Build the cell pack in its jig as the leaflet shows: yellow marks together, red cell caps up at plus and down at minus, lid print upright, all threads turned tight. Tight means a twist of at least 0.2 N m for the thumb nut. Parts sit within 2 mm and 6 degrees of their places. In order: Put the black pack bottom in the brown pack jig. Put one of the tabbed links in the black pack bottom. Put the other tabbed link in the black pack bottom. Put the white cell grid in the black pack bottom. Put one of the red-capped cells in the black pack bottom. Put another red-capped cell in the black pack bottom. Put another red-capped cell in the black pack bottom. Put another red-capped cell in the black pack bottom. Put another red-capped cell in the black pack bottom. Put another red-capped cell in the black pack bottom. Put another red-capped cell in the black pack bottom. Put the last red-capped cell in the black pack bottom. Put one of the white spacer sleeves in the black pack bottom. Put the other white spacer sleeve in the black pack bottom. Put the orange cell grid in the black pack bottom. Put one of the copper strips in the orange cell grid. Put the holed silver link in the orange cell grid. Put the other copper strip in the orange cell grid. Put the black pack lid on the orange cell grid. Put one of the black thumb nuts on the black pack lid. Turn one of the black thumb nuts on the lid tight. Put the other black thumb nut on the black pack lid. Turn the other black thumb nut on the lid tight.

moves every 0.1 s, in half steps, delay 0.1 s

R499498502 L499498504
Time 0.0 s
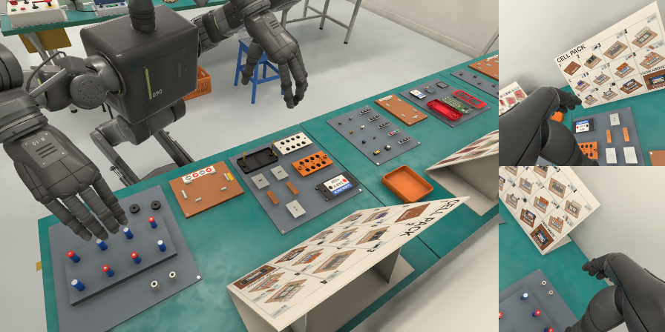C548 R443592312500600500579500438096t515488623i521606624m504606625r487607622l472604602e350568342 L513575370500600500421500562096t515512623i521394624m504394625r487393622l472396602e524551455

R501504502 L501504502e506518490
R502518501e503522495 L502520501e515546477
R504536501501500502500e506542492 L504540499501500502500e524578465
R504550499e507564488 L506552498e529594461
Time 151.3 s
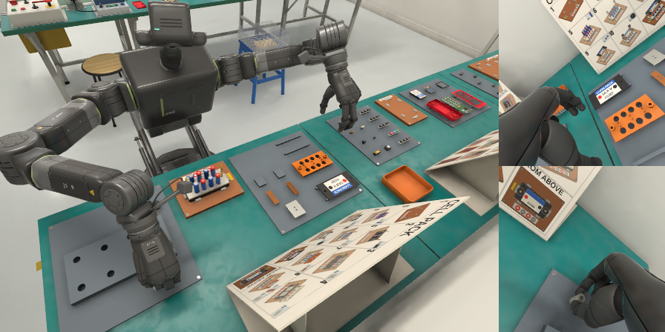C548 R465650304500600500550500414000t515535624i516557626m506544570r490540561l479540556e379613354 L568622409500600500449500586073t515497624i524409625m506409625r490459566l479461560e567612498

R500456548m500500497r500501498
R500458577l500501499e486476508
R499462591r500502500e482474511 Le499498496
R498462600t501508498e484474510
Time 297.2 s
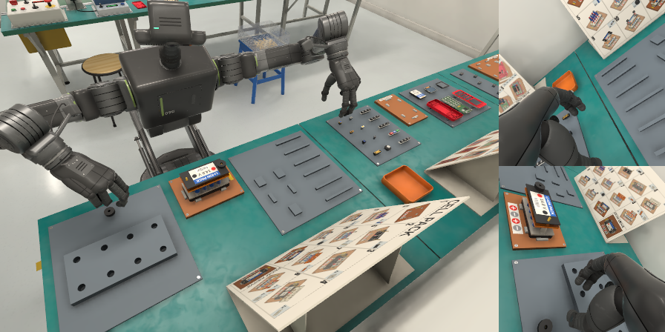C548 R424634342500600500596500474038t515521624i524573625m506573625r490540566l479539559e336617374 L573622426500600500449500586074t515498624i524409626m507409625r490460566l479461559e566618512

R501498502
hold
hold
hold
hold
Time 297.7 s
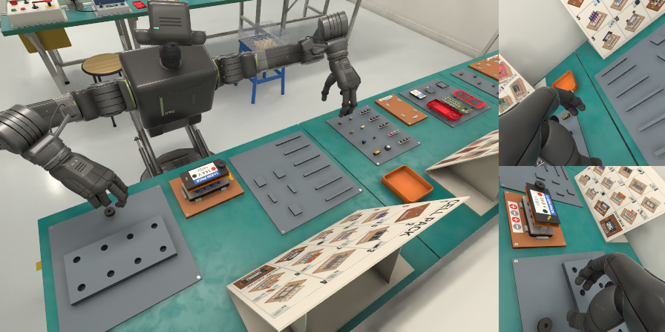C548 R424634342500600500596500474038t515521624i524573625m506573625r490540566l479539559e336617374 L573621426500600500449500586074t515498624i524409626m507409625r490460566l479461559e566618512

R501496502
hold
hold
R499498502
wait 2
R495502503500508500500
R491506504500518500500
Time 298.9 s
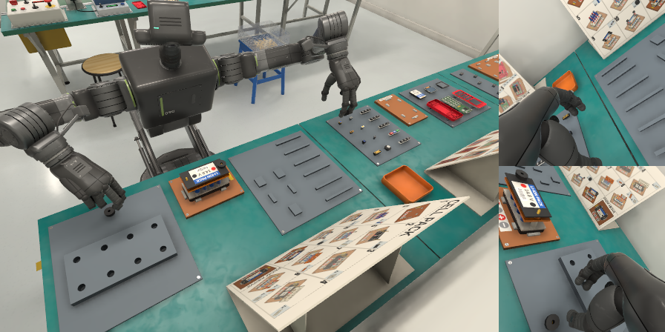C548 R421637343500600500587500451038t515521624i524573625m506573625r490540566l479539559e332619377 L573621426500600500449500586074t515498624i524409626m507409625r490460566l479461559e566618512

R481520507500538500500
R483520507500540500500
R483520507499538498500
R484522508498538501500
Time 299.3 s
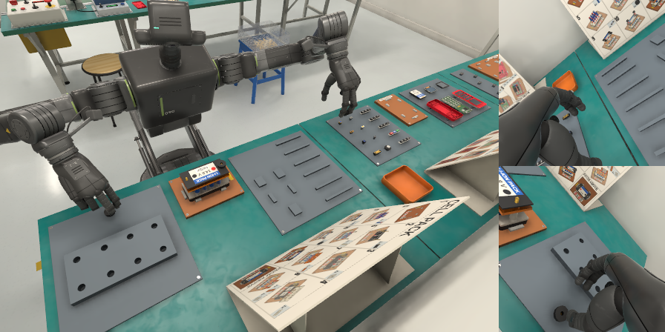C548 R418642344500600500571500430038t515521624i524573625m506573625r490540566l479539559e329621380 L573621426500600500449500586074t515498624i524409626m507409625r490460566l479461559e566618512

R484520508500534500500
R487518507500530500500
R489516505500524500500
R493512504500518500500
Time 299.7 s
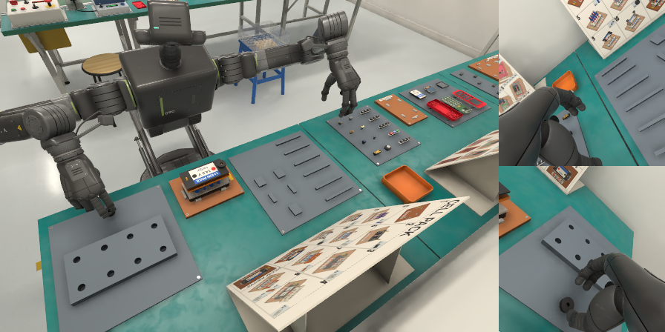C548 R416646345500600500555500416038t515521624i524573625m506573625r490540566l479539559e328623381 L573621426500600500449500586074t515498624i524409626m507409625r490460566l479461559e566618512

R495506503500510500500
hold
hold
R498512501
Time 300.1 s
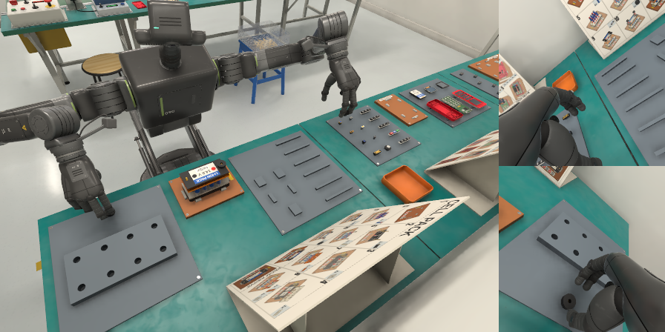C548 R415647345500600500551500414038t515521624i524573625m506573625r490540566l479539559e328623382 L573621426500600500449500586074t515498624i524409626m507409625r490460566l479461559e566618512

R498524501
R498528501
R501522502
R501518502
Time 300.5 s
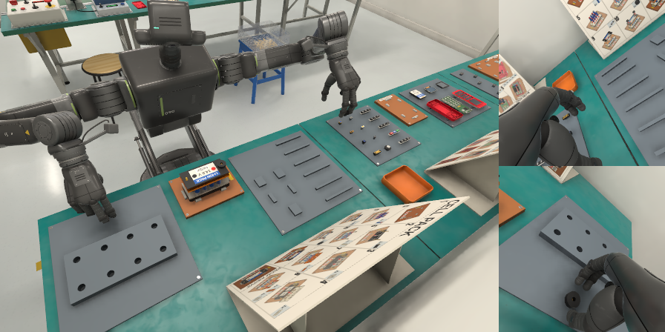C548 R415652345500600500551500414038t515521624i524573625m506573625r490540566l479539559e327624382 L573621426500600500449500586074t515498624i524409626m507409625r490460566l479461559e566618512

R499516502
R498510501
hold
hold
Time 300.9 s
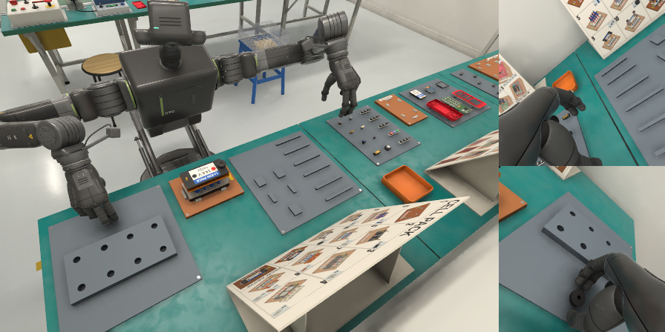C548 R415654345500600500551500414038t515521624i524573625m506573625r490540566l479539559e327625383 L573621426500600500449500586074t515498624i524409626m507409625r490460566l479461559e566618512

R499498502
hold
Rt500505500i500495500m500496500
hold
Rt500505500i500495500m500496500
Rt500504500i500495500m500496500
Rt500504500i500495500m500496500
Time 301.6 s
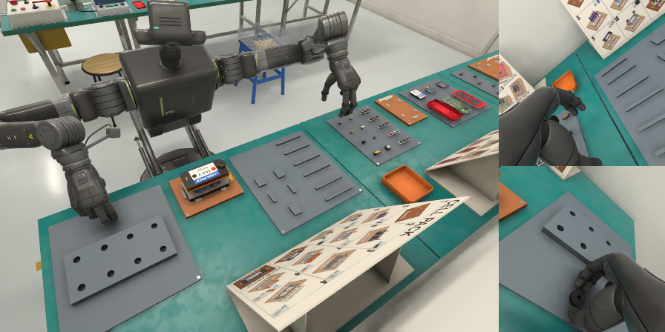C548 R415654345500600500551500414027t515526624i524568625m506569625r490540566l479539559e327625383 L573621426500600500449500586074t515498624i524409626m507409625r490460566l479461559e566618512

Rt500504500i500495500m500496500
Rt500504500i500495500m500496500
Rt500499500i499500500m500496500
Rm500495500
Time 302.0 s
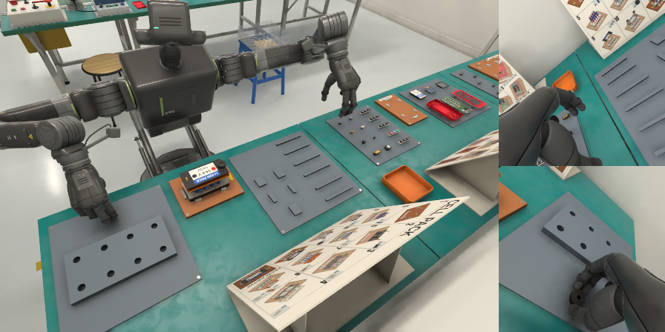C548 R415654345500600500551500414020t515529625i524564626m506564625r490540566l479539559e327625383 L573621426500600500449500586074t515498624i524409626m507409625r490460566l479461559e566618512

Rt500505499i499496499m500499500
Rt501513497i500493498m500498498r500500498l500501498
Rr500500497l501500497
R501488502t501513496i499493498m500496498r500500497l501500497
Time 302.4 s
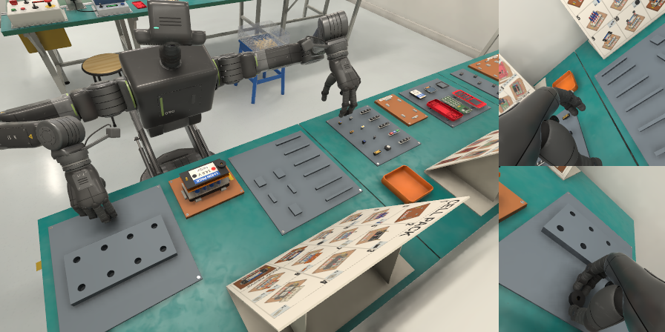C548 R415654345500600500551500414019t515529625i524563626m506563625r490541565l479539559e327625383 L573622426500600500449500586074t515498624i524409626m507409625r490460566l479461559e566618512

R501470502t501513496i498492498r500500497l501500497
R512452505500494500500r500500497
R535444514501482502500r500500497l500500498e526470474
R555446521501470502500t502513497i499491497m500495498r500500497l500500498e536460466
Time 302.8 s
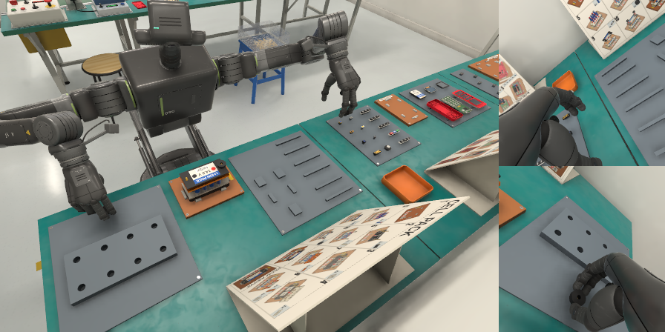C548 R416650346500600500552500415018t515530624i524563626m506563625r490540561l480539555e328624382 L573621426500600500449500586074t515498624i524409626m507409625r490460566l479461559e566618512

R567452526500464500500l500500498e542458464
R571462527500464500500r500501497l500501498e544462463
R573466526500462500500
R572468529499462498500
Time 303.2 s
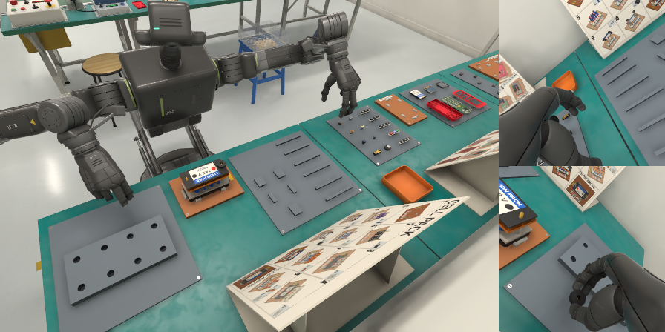C548 R430640350499600500572500430018t515530624i524563625m506563625r490541557l479540552e338614373 L573622426500600500449500586074t515498624i524409626m507409625r490460566l479461559e566618512

R572472529501462498500t503514496m500494498r499501499l500501499
R571476527501462498500t503516495i498491497
R571480527500462500500i498490497r499501499
R571482527500462500500r500502499l500501500e559474472
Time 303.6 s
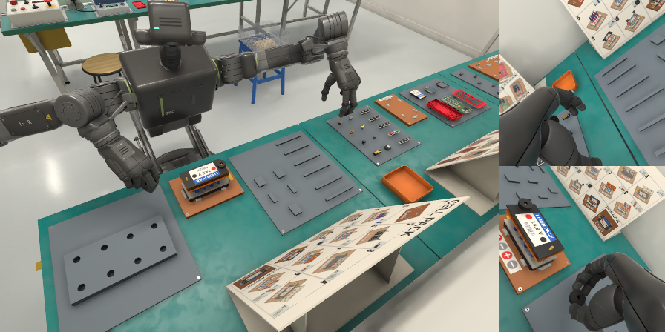C548 R443635355500600500586500449018t515530624i524563625m507562625r490542556l478541551e346610368 L573621426500600500449500586074t515498624i524409626m507409625r490460566l479461559e566618512

R569484527499464498500
R566488524499466498500
R558496522499470498500t502517495i498489497m499494498
R546504517500474500500
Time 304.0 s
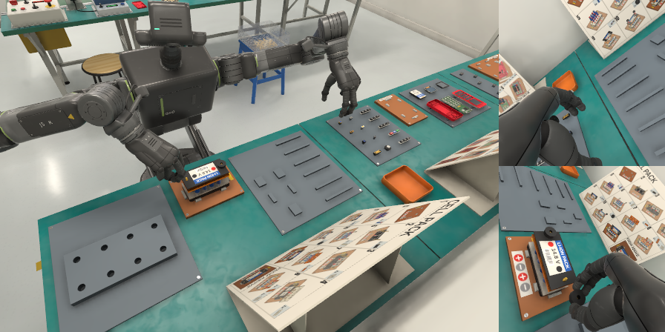C548 R457632360500600500596500472017t516530624i524563626m507562625r490543556l478542551e358605362 L573622426500600500449500586074t515498624i524409626m507409625r490460566l479461559e566618512

R533512514501482498500t503517495
R517514508501490498500
R505508503
hold
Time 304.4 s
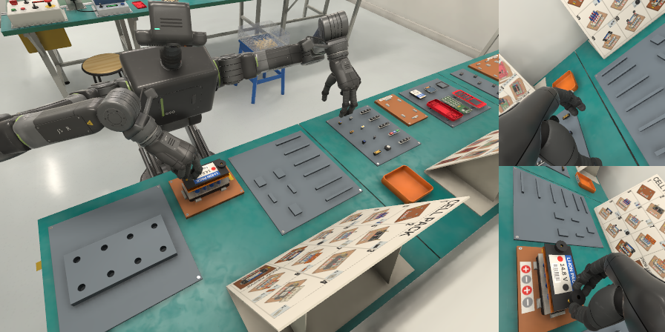C548 R465635363500600501599500486017t516531624i524563626m506562625r490543556l478542551e365606359 L573622426500600500449500586074t515498624i524409626m507409625r490460566l479461559e566618512

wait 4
R496498501
hold
Rt501516495i497488496
hold
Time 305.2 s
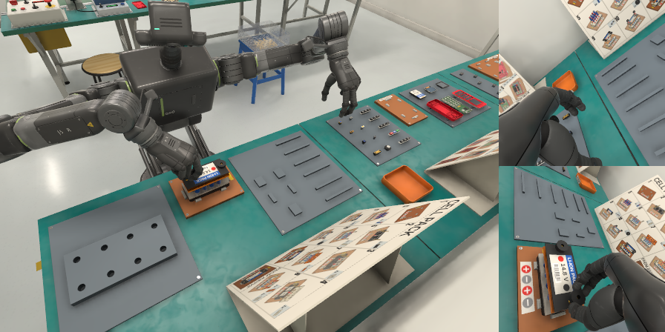C548 R465635363500600500599500486017t516531624i524563626m506562625r490543556l478542551e365606359 L573622426500600500449500586074t515498624i524409626m507409625r490460566l479461559e566618512

hold
R496500499503500497500
R496502499507500496500
R496504499
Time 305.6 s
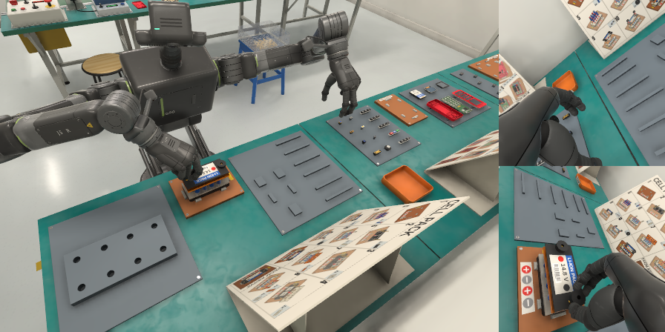C548 R465635363502600503599499486017t516531624i523563626m506562625r490543556l478542551e364607359 L573622426500600500449500586074t515498624i524409626m507409625r490460566l479461559e566618512

R496504501503498497500
R498504501
R498504501500500500500
R498506501
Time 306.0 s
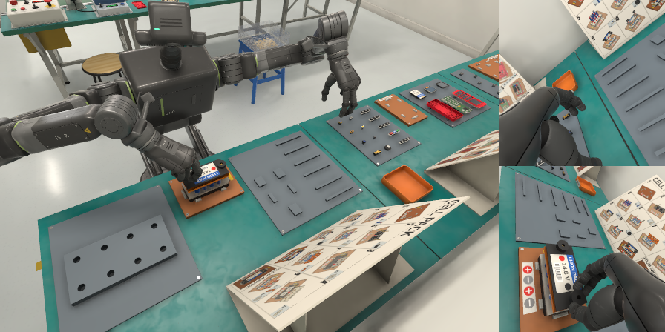C548 R465636363503600504599498487017t516531624i523563626m506562625r490543556l478542551e363608359 L573622426500600500449500586074t515498624i524409626m507409625r490460566l479461559e566618512

R499506502t500516495
R498504501
hold
hold
R499500502497538503500e502472508
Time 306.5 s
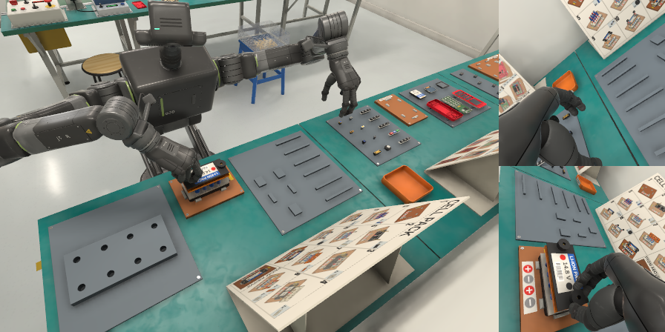C548 R465637363502600504599498486017t516530624i523563626m506562625r490543556l478542551e364608359 L573622426500600500449500586074t515498624i524409626m507409625r490460566l479461559e566618512

R499498504493578506500
R499498504493604506500
R499500502497610503500e556432510
R500498500500614500500
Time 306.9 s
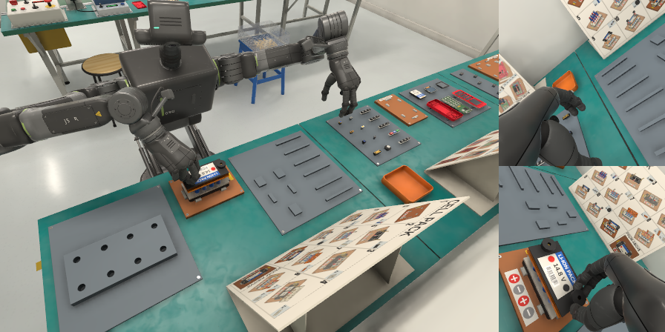C548 R465637363500600500579500439017t514530624i523562626m506562625r490543556l478542551e369597361 L573622427500600500449500586074t515498624i524409626m507409625r490460566l479461559e566618512

R500498500500616500500e591426517
R500498500501618502500
R498498501499618502500
R498498501499620502500t505517495e610458525
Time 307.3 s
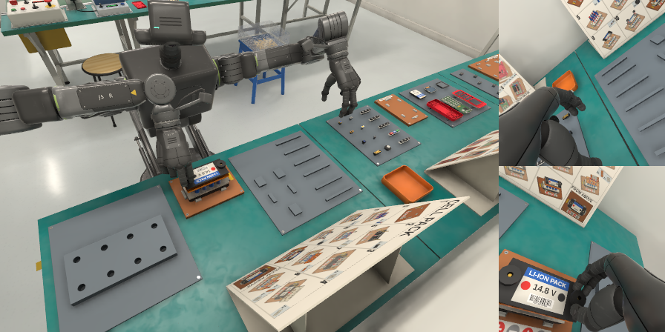C548 R465637363501600501512501401017t513530624i523562626m506562625r490543556l478542551e388585365 L573622426500600500449500586074t515498624i524409626m507409625r490460566l479461559e566618512

R498500501499618502500e601452539
R498500501501618502500e592448552
R498498501500620500500e586460550
R498498501500618500500
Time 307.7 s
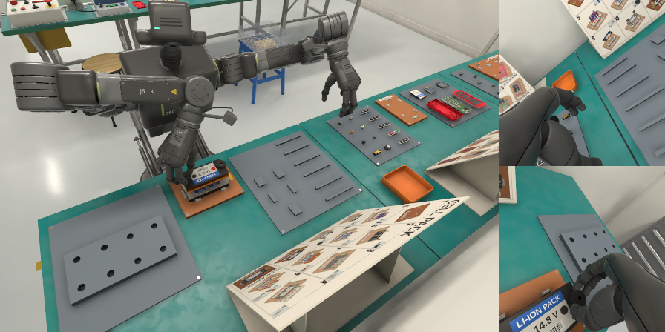C548 R465637363500600500444500417017t514530624i523562626m506562625r490543556l478542551e402577371 L573622426500600500449500586074t515498624i524409626m507409625r490460566l479461559e566618512

R498498501500618500500e564506514
R498500501500608500500e551506513
R497500503500592500500e549474545
R497500503502580499500e556452580
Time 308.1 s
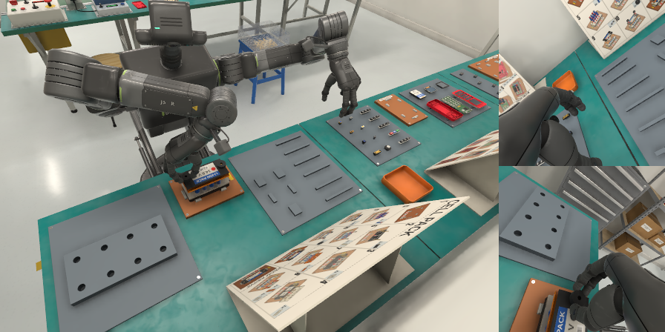C548 R465637362500600500402500482017t514530624i523562626m506562625r490543556l478542551e414576376 L573622426500600500449500586074t515498624i524409626m507409625r490460566l479461559e566618512

R498498501499560498500e552458579
R499498498499532498500
hold
hold
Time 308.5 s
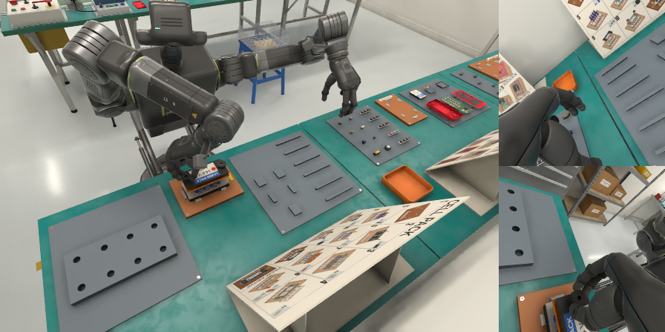C548 R465637363500600499403500524017t515530624i523562626m506562625r490543556l478542551e423569388 L573622427500600500449500586074t515498624i524409626m507409625r490460566l479461559e566618512

hold
R496498501500498500500t503513496i499491497m501496498
R496498499500494500500t501504499i500497499m500499499
R496498499500482500500t500499500i500501500m500501500e493504489
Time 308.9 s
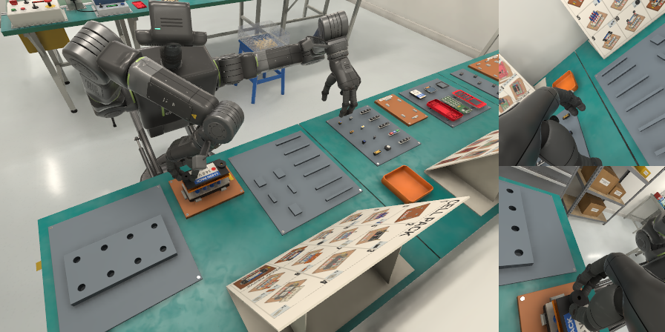C548 R465637363500600500403500523018t515530624i524562626m506562625r490543556l478542551e423569388 L573622426500600500449500586074t515498624i524409626m507409625r490460566l479461559e566618511

R496498499500466500500t500499500i499502500e482506478
R496500501500434500500t500499500i499502500m500502500e467512463
R498500501499404498500t500498500i500502500m500503500e455508464
R498500501500386500500t499495500i500506500m500506500r500499501l500499501e445510465
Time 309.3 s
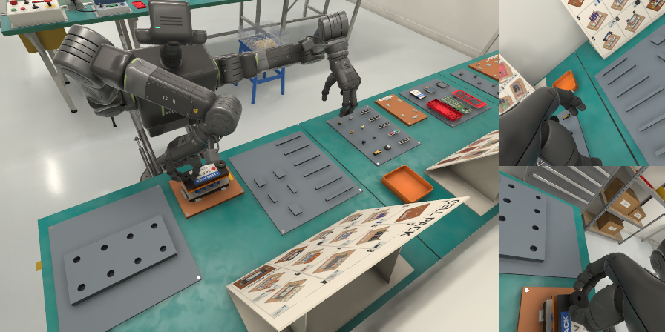C548 R465637362500600500402500481023t515527625i523565626m506565625r490543556l478542551e416570382 L573622426500600500449500586074t515498624i524409626m507409625r490460566l479461559e566618512

R499496502500384500500r500499502l500500503
R499496502500384500500t500497500r500498506l500499504
R501496502499384498500t501500500r500499504l501497504
R499498502499384498500t500501500r500498506l501498505e412528457
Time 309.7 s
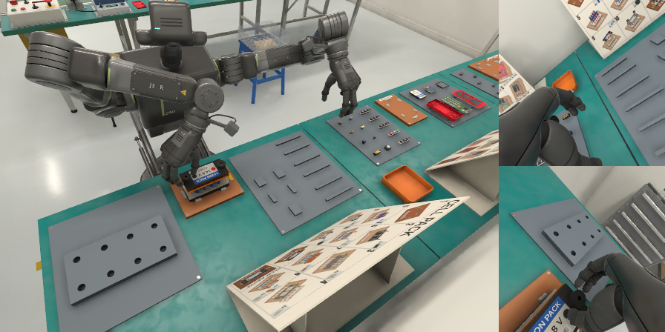C548 R465637362500600500438500421032t515523625i523570626m506570625r490541560l478541554e406570379 L573622426499600500449500586074t515498624i524409626m507409625r490460566l479461559e566618512

R498498501500384500500t500501500m501500500r500499505e405558438
R498500501500386500500r500499503e403582431
R498500501500386500500i501500500r500500502l500500501e404590441
R497498503499384498500
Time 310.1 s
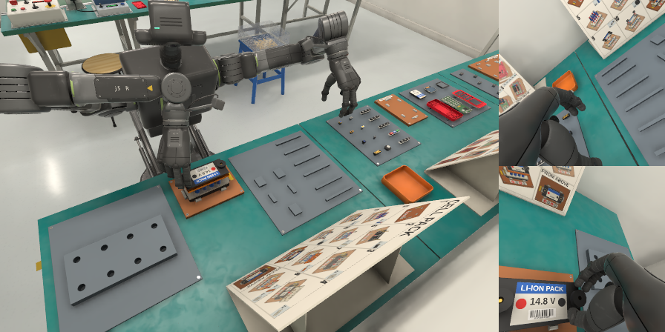C548 R465637363500600500514501401031t515524625i523570626m507570625r490540565l479539559e388580368 L573622426499600500449500586074t515498624i524409626m507409625r490460566l479461559e566618512

R497498503499384498500
R496498501500386500500e419570484
R496498501500388500500
R498498501502390499500
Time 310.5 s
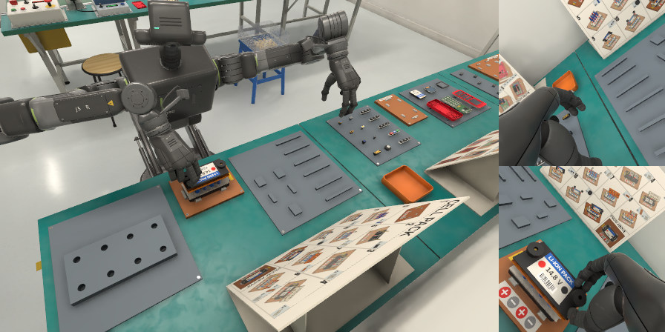C548 R465637363499600499586500448031t515524625i524570626m507570625r490540566l478539559e367598362 L573621426500600500449500586074t515498624i524409626m507409625r490460566l479461559e566618512

R498500501502392499500
R498500501502392499500
R496498501502392499500
R496498501502388499500
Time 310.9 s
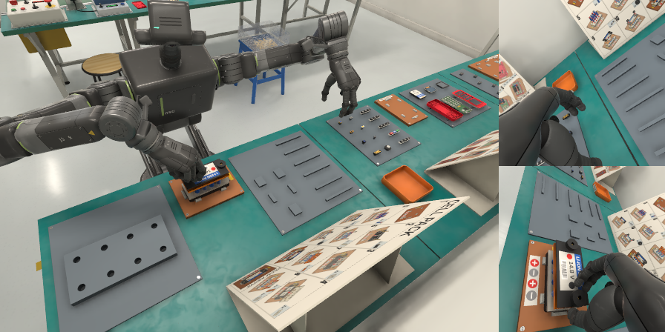C548 R465637363499600500599501511031t515524625i524570626m507570625r490540566l478539559e365607359 L573622426500600500449500586074t515498624i524409626m507409625r490460566l479461559e566618512

R498498501502386499500
R499498502502384499500e591518478
R499498502500382500500
R498498501500382500500
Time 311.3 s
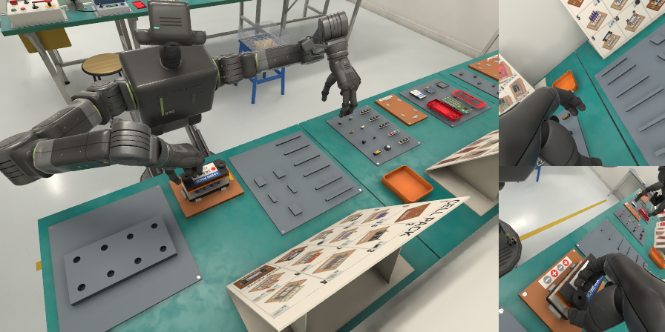C548 R464637363500600500554500584031t515524625i524570626m507570625r490540566l478539559e383614353 L573622426500600500449500586074t515498624i524409626m507409625r490460566l479461559e566618512

R498500501500382500500e609504498
R498500501498392501500e599484507
R498498501498410501500e571442518
R497496503499422502500e552398534
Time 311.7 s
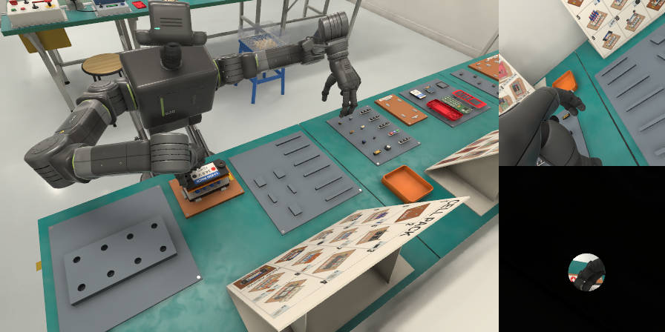C548 R465637363501600501491499600031t515524625i524570626m507570625r490540566l478539559e398614353 L573622426500600500449500586074t515498624i524409626m507409625r490460566l479461559e566618512

R496498501499426502500e547372552 Le499500498
R498498501498424501500e555370568
R498496499498424499500e560384577
R497498497498416499500e560408579
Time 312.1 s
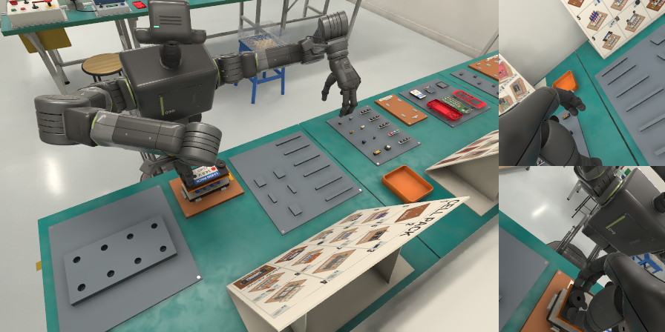C548 R465637363500600500442500582031t515524625i524570626m507570625r490540566l478539559e408592362 L573622427500600500449500586074t515498624i524409626m507409625r490460566l479461559e566618512

R495496497500400500500e552430571
R496498501500408500500e535460547
R496498501501446502500
R498500499500482500500
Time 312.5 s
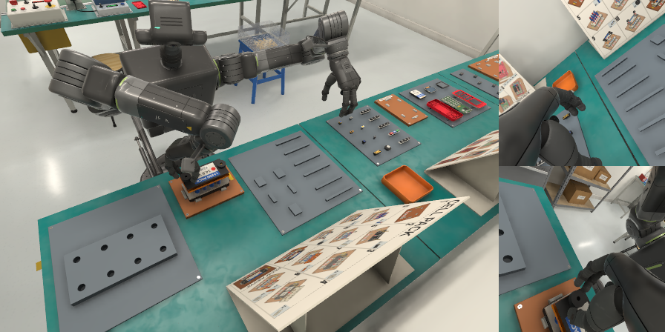C548 R465637363500600500406500535031t515524625i524570626m507570625r490540566l478539559e417577376 L573622427500600500449500586074t515498624i524409626m507409625r490460566l479461559e566618511

hold
hold
hold
hold
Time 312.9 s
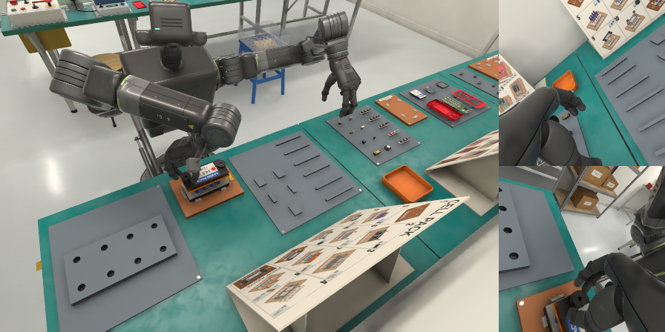C548 R465637362500600500405500532031t515524625i524570626m507570625r490540566l478539559e417577376 L573622426500600500449500586074t515498624i524409626m507409625r490460566l479461559e566619511

hold
R499500502
hold
hold
hold
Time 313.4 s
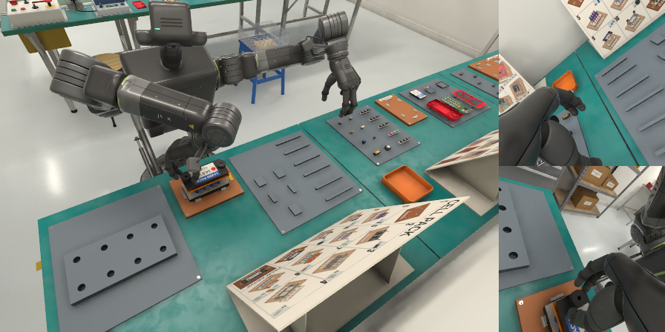C548 R465637363500600500405500532031t515524625i524570626m507570625r490540566l478539559e417577376 L573622426500600500449500586074t515498624i524409626m507409625r490460566l479461559e566619511

Rt500506500i500494500m500496501
R496498501500506500500m500490501
R496498501500542500500t500506500i500494500m500495500
R496498501500584500500t500500499i500494500m500494500e480532464
R496498499500608500500t501506498i499497499m499498498e457554441
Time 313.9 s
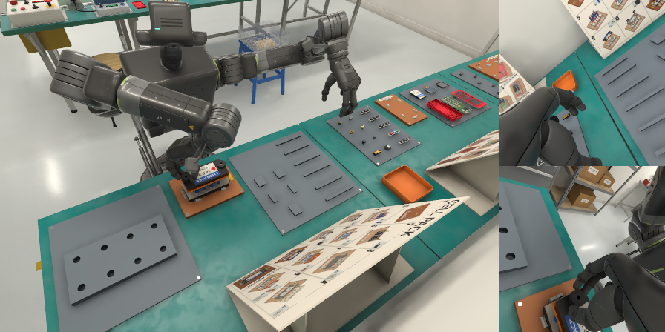C548 R465637363500600500412500548021t514528625i524564626m507563626r490540566l478539559e416579373 L573622427500600500449500586074t515498624i524409626m507409625r490460566l479461559e566618511

R496498499500614500500t502512497i499495498m499495497r500500497l501500498e437564434
R496500501500612500500t503519495i498494497m499493496e424562441
R497498503500614500500i499493498r500500497l501501497e412550455
R495498503502614499500m500492497r500500497e401550462
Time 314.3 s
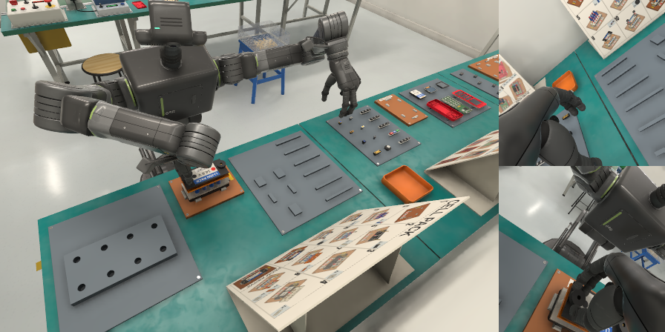C548 R465637363500600499470501595018t514529624i524563625m506562625r490540563l479539557e401590362 L573622426500600500449500586074t515498624i524409626m507409625r490460566l479461559e566618511

R495498503501612498500i499492498r500500497l501500498e396556468
R497498503499612498500r500500497l500500498e396558476
R499498502499616498500
R499498502501614498500r500501497l500500498
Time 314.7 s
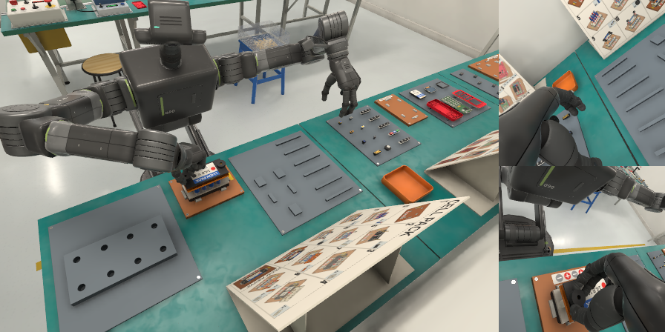C548 R465637363499600499537501593018t514529624i524562625m506562625r490540560l479540555e386598358 L573622426500600500449500586074t515498624i524409626m507409625r490460566l479461559e566618512

R499498502501614498500
R499498502499614498500t504518495l500501498e423464539
R499498504499612498500r499501498
R499496504499608498500e460434552
